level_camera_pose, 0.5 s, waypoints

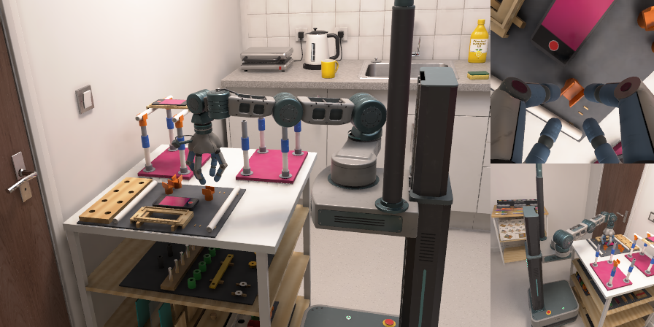R -167 684 1581, 0 100 0, 40 0 92, 48, tips 0 -33 158, 33 0 157, 0 34 157, -33 0 157. Base. Camera 1578, -2 38 93, 100 6 0
R458671645500600500540500592048t500500500i500500500m500500500r500500500 B500500500

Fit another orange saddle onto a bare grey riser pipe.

R458685645500600500540500592023t500513500i487500500m500487500r512500500
